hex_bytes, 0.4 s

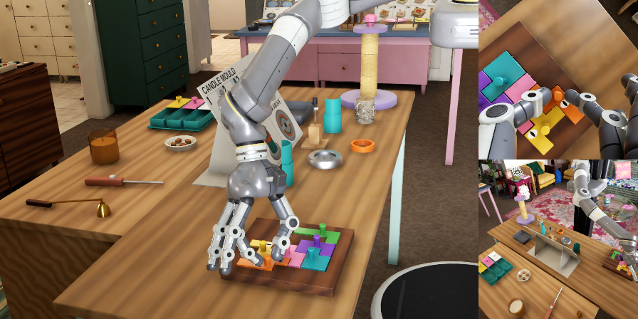R 16 564 901, 9 92 -39, -90 -9 -42, 18, tips 0 -22 176, 30 98 175, 0 19 178, -30 98 175. Base. Camera 613, -2 38 92, 100 6 0

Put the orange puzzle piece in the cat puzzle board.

84380C762800800800D1A8007D17FF8008C77808008348008008C5780800800800
